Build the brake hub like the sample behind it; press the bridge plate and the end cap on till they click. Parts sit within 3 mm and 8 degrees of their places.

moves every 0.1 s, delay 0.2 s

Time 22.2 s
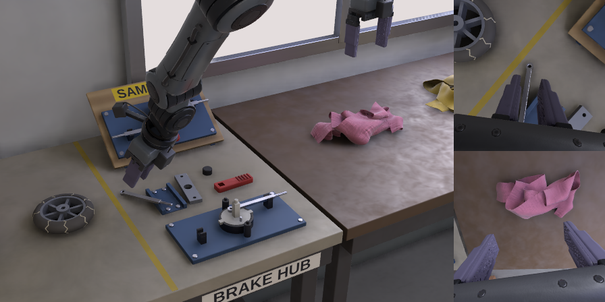C530 R581631594500600500579500561094e646568535 L453675524459587526553499585026e502557459

hold
hold
L500500501
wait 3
L499507500499500500500
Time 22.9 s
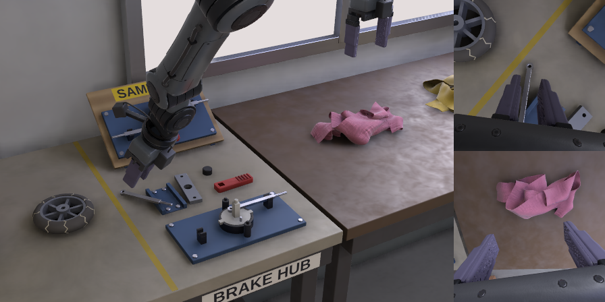C530 R581631594500600500579500561094e646568535 L454675524459587526553499585026e503557459

L498514501499500499500
L498517502499500499500
L497517502499500499500
L498513501
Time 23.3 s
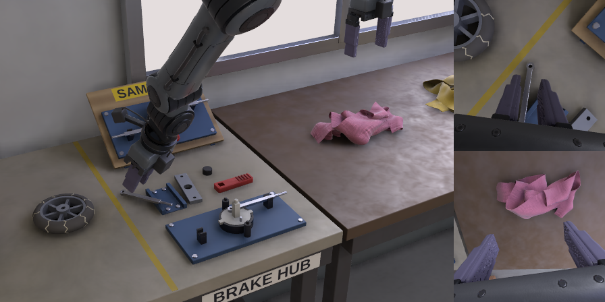C530 R581631594500600500579500561094e646568535 L453679525460588525553500585026e505559463

L499509501
hold
hold
L500500499
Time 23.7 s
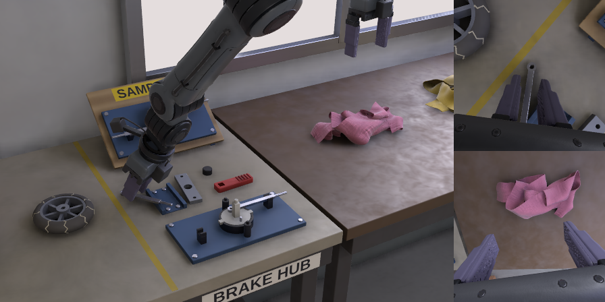C530 R581631594500600500579500561094e646568535 L452684525460588525553500585026e513564474

L500500499500500500473
hold
L500500500
hold
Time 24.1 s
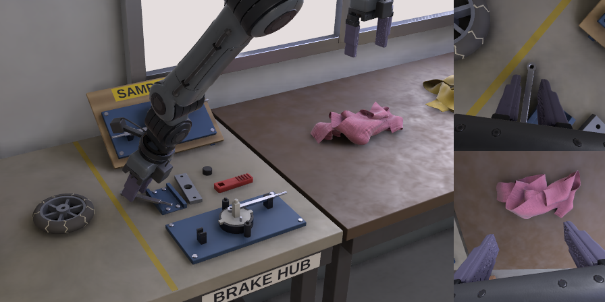C530 R581631594500600500579500561094e646568535 L452684525460588525553500585026e514564474

hold
hold
hold
hold
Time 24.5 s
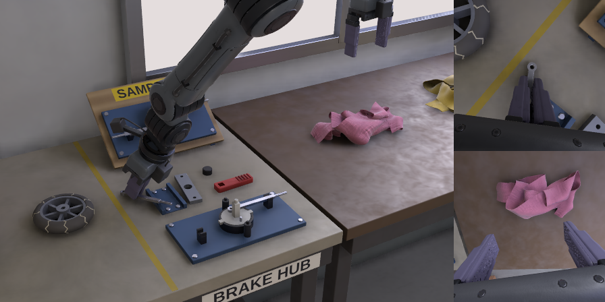C530 R581631594500600500579500561094e646568535 L452684525460588525553500585007e514564474

L502492499500502500500
L504483498500505500500
L503478495500508500500
L510478494501516500500
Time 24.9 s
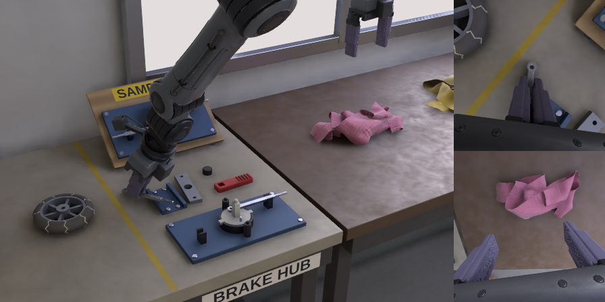C530 R582631594500600500579500561094e646568535 L453682525461588526555500584007e511563470

L517478492501523500500
L520480488501527500500
L521481488501528501500
L523484487501528501500
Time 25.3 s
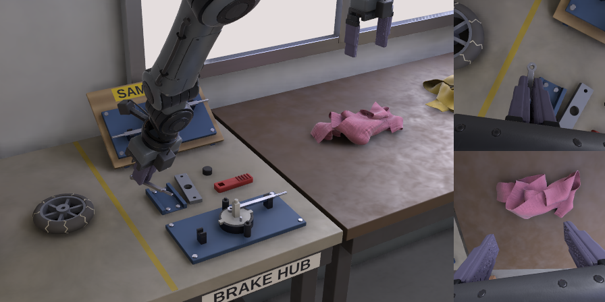C530 R581631594500600500579500561094e646568535 L458672522468588536575500566007e499553454

L524485487501528500500
L523486486502528500500
L524487485502528500500
L526489484502528500500
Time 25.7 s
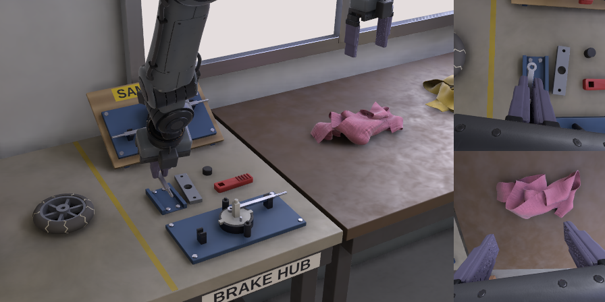C530 R581631594500600500579500561094e646568535 L469665516485587547596501529007e492543443

L526491484502528499500
L526492484502528499500
L526494483502528499500
L526497481502527499500
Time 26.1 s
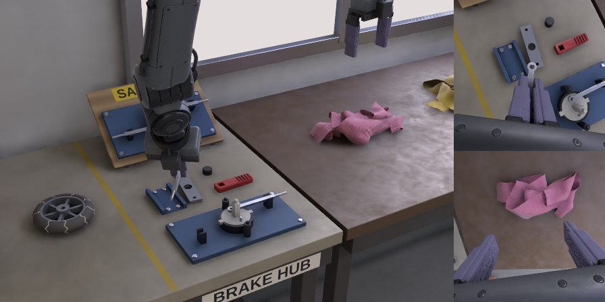C530 R581631594500600500579500561094e646568535 L480660508507586551599500486007e489535437

L527500481502528499500
L527504481502528498500
L525508482502527498500
L522515484502527498500
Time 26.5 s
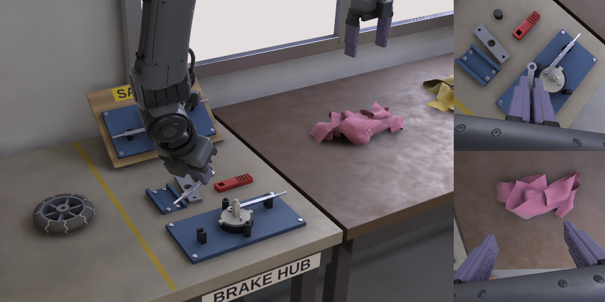C530 R581631594500600500579500561094e646568535 L492659500529584546584500446007e488532436

L518520487501526498500
L512524492501521498500
L507526495501515499500
L503520497500507500500
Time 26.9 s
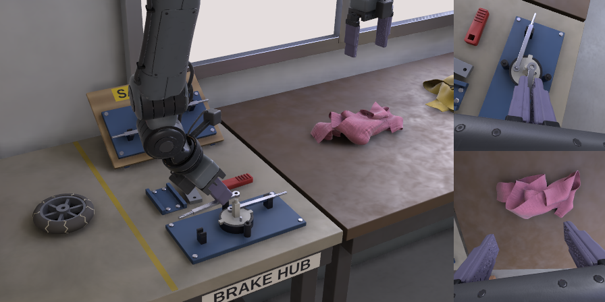C530 R581631594500600500579500561094e646568535 L501667493548581533557500418007e489537442

L501512499e505509511
L499506499
hold
L499500500500500500500
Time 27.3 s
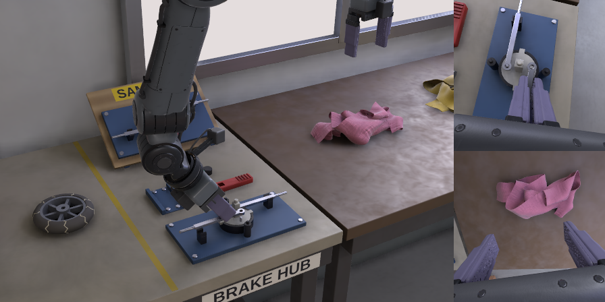C530 R581631594500600500579500561094e646568535 L502674492552581528548500412007e493545450

hold
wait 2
L500501500
L499502500
L500502500
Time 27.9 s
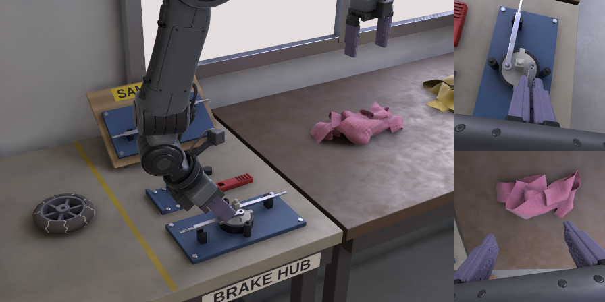C530 R581631594500600500579500561094e646568536 L502674492552581528548500412007e493546451

L500503500e500500505
L500504500e501502506
L500505500
L500506499
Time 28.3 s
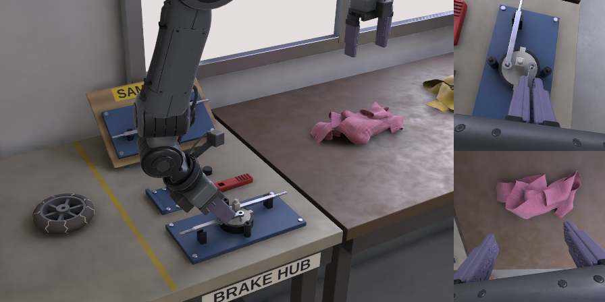C530 R581631594500600500579500561094e646568535 L502676492552581528548500412007e494546452

L500506499
L500504500
hold
hold
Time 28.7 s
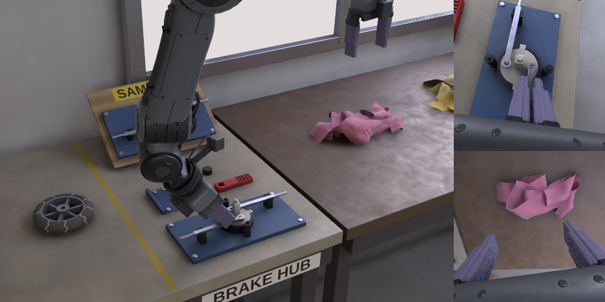C530 R581631594500600500579500561094e646568535 L502678492552581528548500412007e495549454

hold
hold
L500500500500501500512
hold
hold
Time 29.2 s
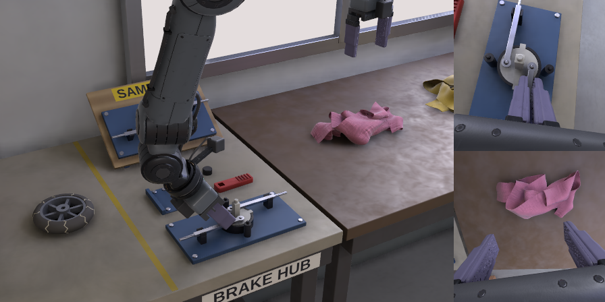C530 R581631594500600500579500561094e646568535 L502678492552581528548500412007e496549454

hold
hold
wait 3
L498489503500497500500
L496479507500493500500
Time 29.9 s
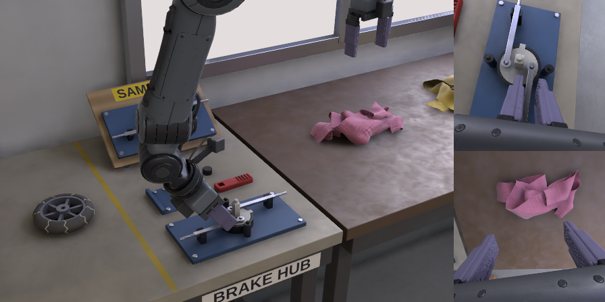C530 R581631594500600500579500561094e646568535 L502678492552581528547500412019e496549454

L492479514500486500500
L492484521500479500514
L490489525500476500500
L487492526500475500500
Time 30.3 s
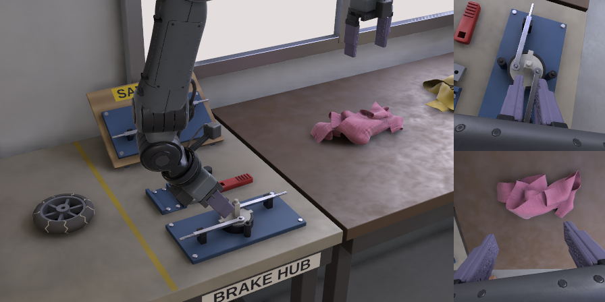C530 R581631594500600500579500561094e646568535 L500672496548581534558500418019e492543449

L487495527500474500500
L487497527501474500500
L486499527501475500500
L486501527500475500500
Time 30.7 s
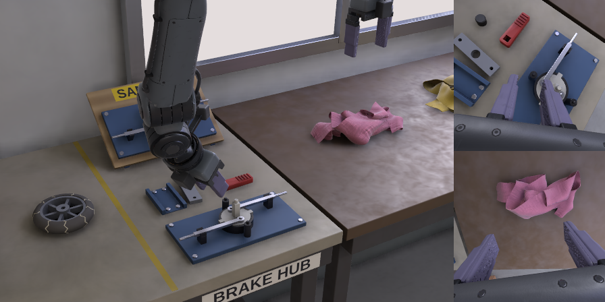C530 R581631594500600500579500561094e646568535 L495668507532581549584500446033e491541444

L486502527500474500500
L487504526500474501500
L486506524500475501500
L486507524500475500500
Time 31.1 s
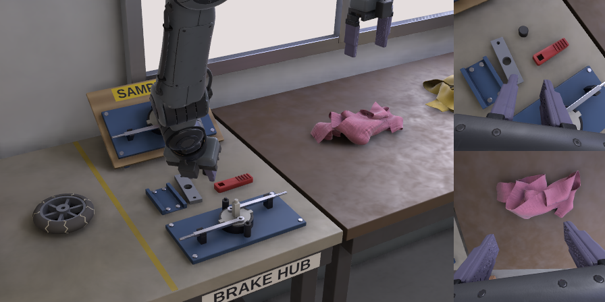C530 R581631594500600500579500561094e646568535 L489668519511581558598499482033e493545444

L488509521500477500500
L490511517500480501500
L493513512500485501500
L495514508500489500500
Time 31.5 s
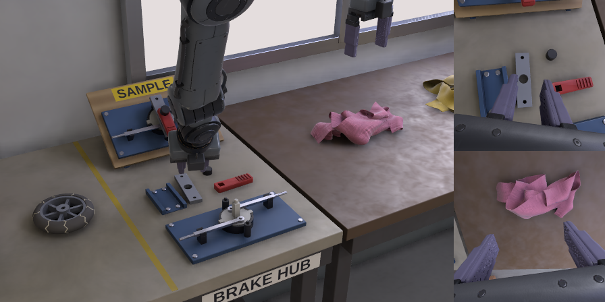C530 R581631594500600500579500561094e646568535 L483671530489581558598499520033e497551448

L497509504
hold
hold
hold
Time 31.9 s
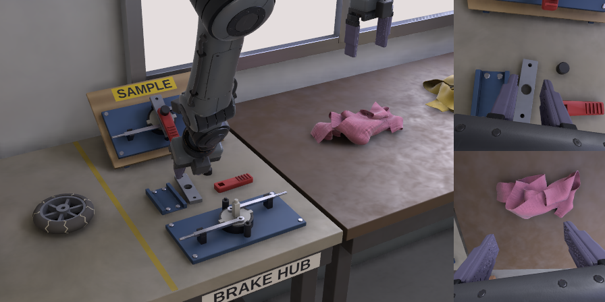C530 R582631594500600500579500561094e646568535 L480676534479581555593500536033e502557453

L499506502
L498513504
L499516505
L499516504500499500500
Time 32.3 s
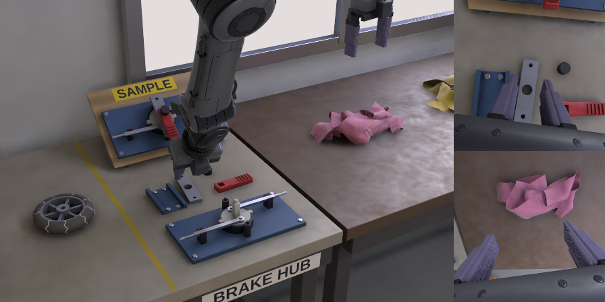C530 R581631594500600500579500561094e646568535 L480677534479581555593500536033e503558454

L498513503
L499509503
hold
L500501501
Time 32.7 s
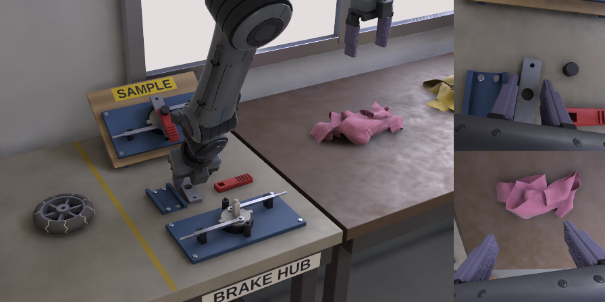C530 R581631594500600500579500561094e646568535 L479684536479581555593500537033e509564460

hold
L500500500500500500466
hold
hold
hold
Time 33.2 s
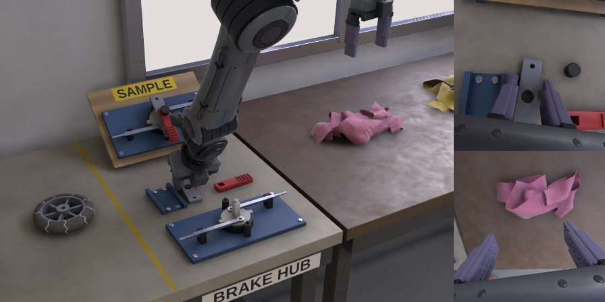C530 R581631594500600500579500561094e646568535 L479685536478581555593500537033e510565461

hold
hold
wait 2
L501489499
L502478497
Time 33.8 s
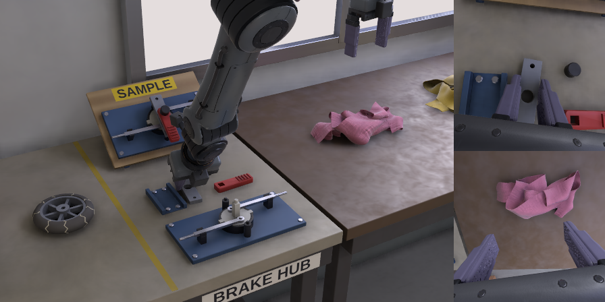C530 R581631594500600500579500561094e646568535 L479685536478581555593500537026e510565461

L505471489500499500500
L514469482500497500500
L521473474500497500500
L524478470500497500500
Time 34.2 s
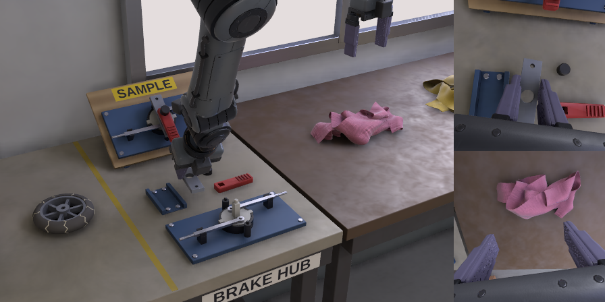C530 R581631594500600500579500561094e646568535 L481675533477581554592500538026e503558453

L526483466500497500500
L528488465500496500500
L528493465500496500500
L527497467501497500500
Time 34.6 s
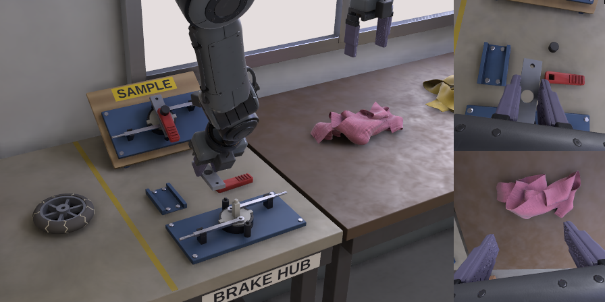C530 R581631594500600500579500561094e646568535 L492666519474581553590500543026e496549440

L522502471501498500500
L517505477
L510508488500499500500
L503509497
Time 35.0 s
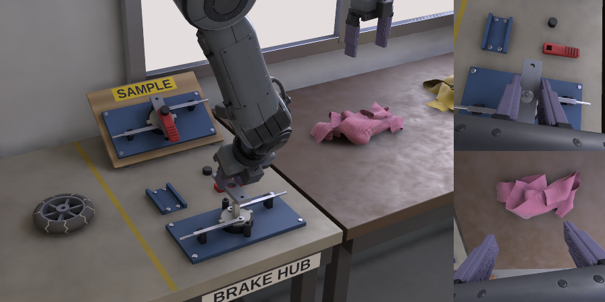C530 R581631594500600500579500561094e646568535 L503665505472581552588500547026e496546432

L500506501
L500502500
hold
hold
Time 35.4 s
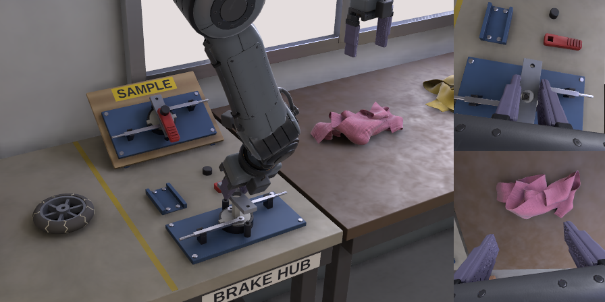C530 R581631594500600500579500561094e646568535 L504668503472581552588500548026e498549431

L500502500
L499505500500500499500
L500507500
L500508500
L501510500
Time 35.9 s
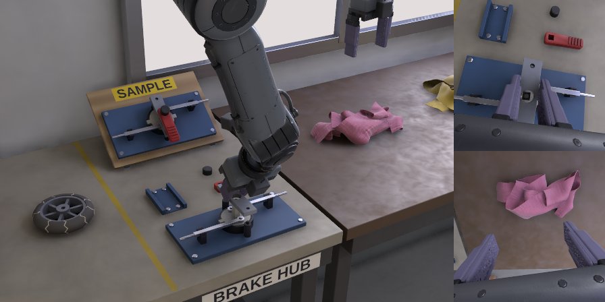C530 R581631594500600500579500561094e646568535 L504669503472581552588499548026e498549431

L500511500
L500509500
L500507500
L500506499
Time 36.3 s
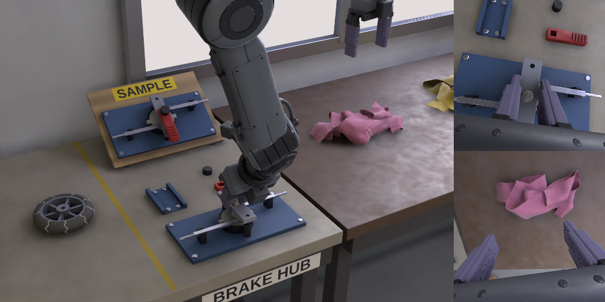C530 R581631594500600500579500561094e646568535 L504674503473581552588499548026e500552433

L500506500
L500507500
L500509499
L501512499
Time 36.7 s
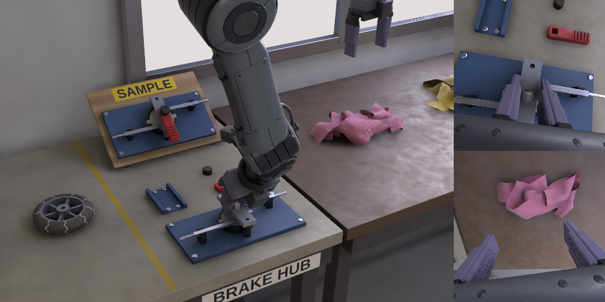C530 R581631594500600500579500561094e646568535 L504675503473581552588499548026e501554433

L501514499
hold
L500513499498500500500
hold
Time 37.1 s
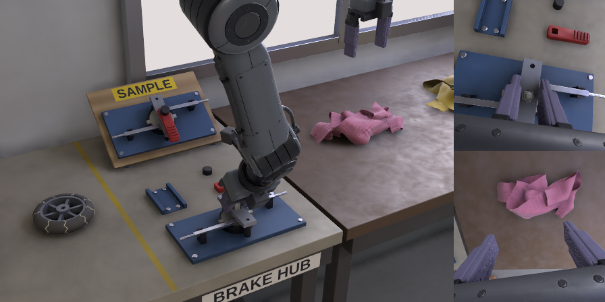C530 R581631594500600500579500561094e646568536 L504676503472580553588499548026e502554433

hold
L500509500499500500500
L500505500
L500501500
L500499501500500500500
hold
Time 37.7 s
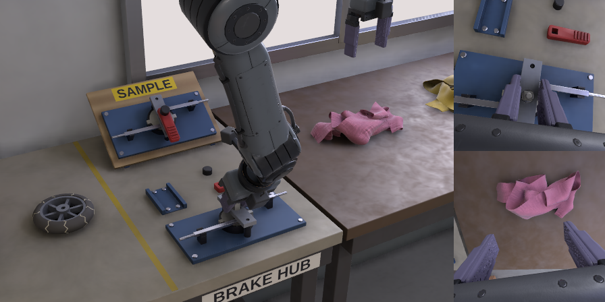C530 R581631594500600500579500561094e646568536 L504676503472580553588499548026e502554433

hold
L500499501500500500512
hold
hold
L500499500
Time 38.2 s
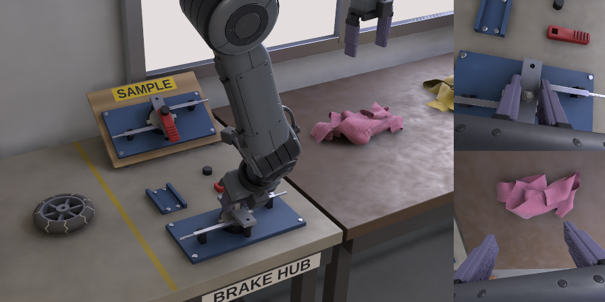C530 R581631594500600500579500561094e646568535 L504676503472580553588499548026e502554433

hold
hold
hold
L500490504500496500500
L499482509499491499500
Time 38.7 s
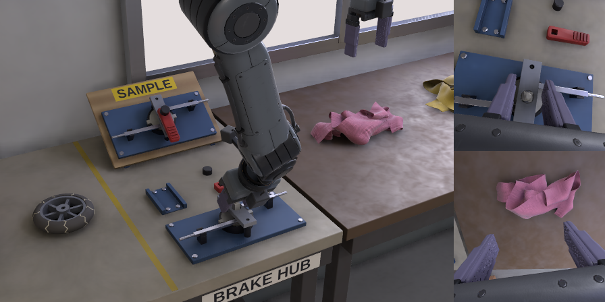C530 R581631594500600500579500561094e646568535 L504675503472580553588499548038e501554433

L497484514498484499500
L497490518498477499504
L500495520498473498500
L499498520498473498500
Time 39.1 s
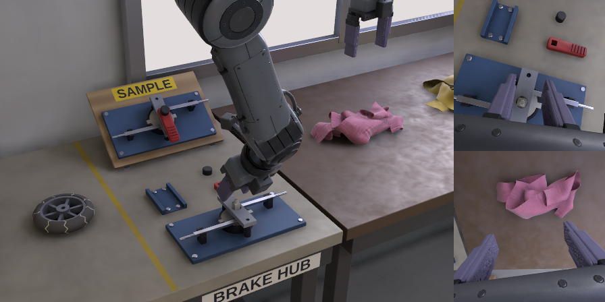C530 R581631594500600500579500561094e646568535 L503670507466581547580499559038e500552433

L498499520498473499500
L498500520498472499500
L499502521499473498500
L500503520500473498500
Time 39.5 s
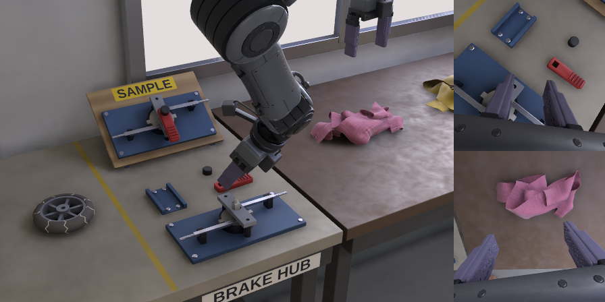C530 R581631594500600500579500561094e646568535 L503668516452583528550499587042e506560439

L500503519500473498500
L501504519499473498500
L501505520499473498500
L502506520500473498500
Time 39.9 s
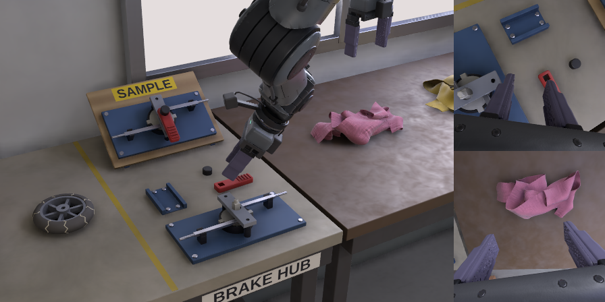C530 R581631594500600500579500561094e646568535 L503669525448585506510499600042e518572447

L502508517501475498500
L502509515501478499500
L501511512500483499500
L501511510500488499500
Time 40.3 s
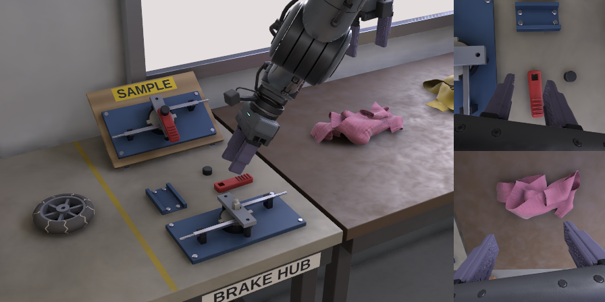C530 R581631594500600500579500561094e646568535 L504672533453587485469500595042e532578464

L501507505500494500500
hold
hold
hold
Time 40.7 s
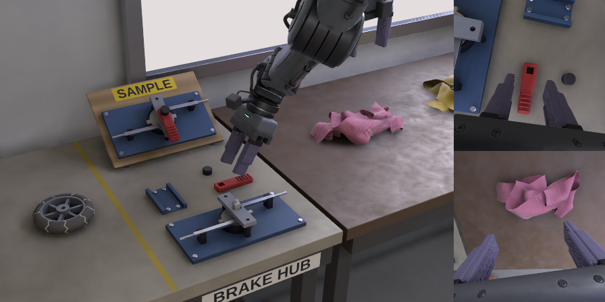C530 R581631594500600500579500561094e646568535 L504676537458587476451500587042e538577476

hold
hold
L498507499
L496514498
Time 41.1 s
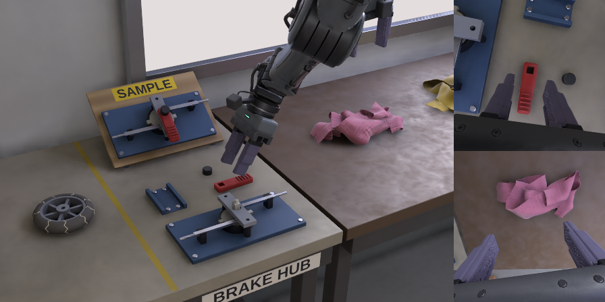C530 R581631594500600500579500561094e646568535 L504676537458587476451500587042e538577476

L497516499
L497516500
L498513499
L499508499
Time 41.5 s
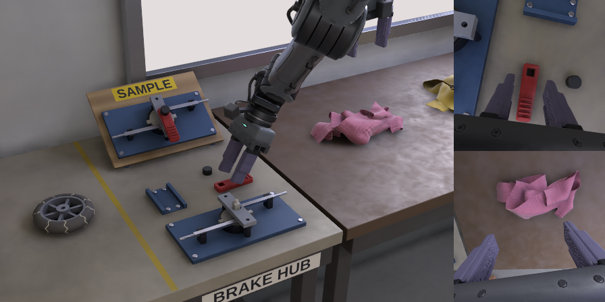C530 R581631594500600500579500561094e646568535 L503682536458587476451500587042e540576481

L499504499
hold
hold
L500500500500499500460
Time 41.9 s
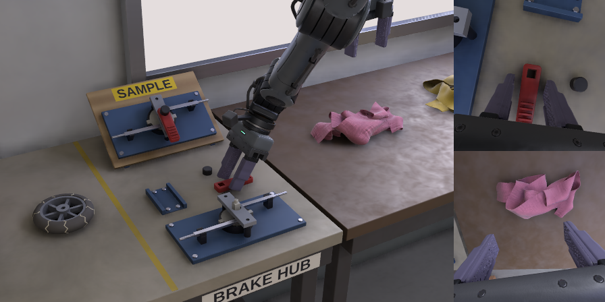C530 R581631594500600500579500561094e646568535 L502685536457587476451500587042e542574487

L500500500500499500460
L500500501500500500460
hold
L500500500500500500470
hold
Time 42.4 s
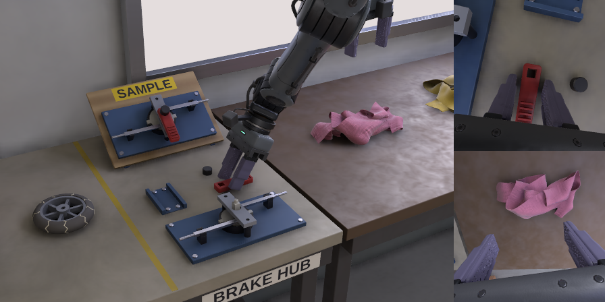C530 R581631594500600500579500561094e646568535 L502685536458587476451500587030e542573487

hold
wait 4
L499488499500504500500
L499477497500509500500
L498475490500515500500
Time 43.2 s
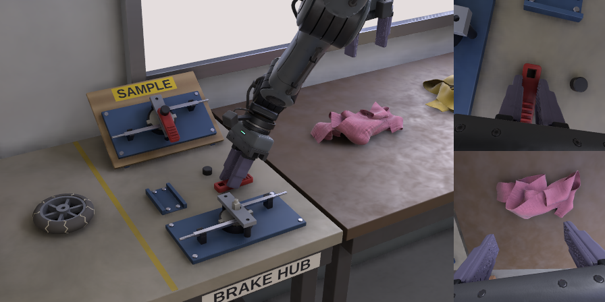C530 R581631594500600500579500561094e646568535 L502685536458587476451500587021e542573487

L500477488500522500500
L501480484500525500500
L502483481500526500500
L502486479500527500500
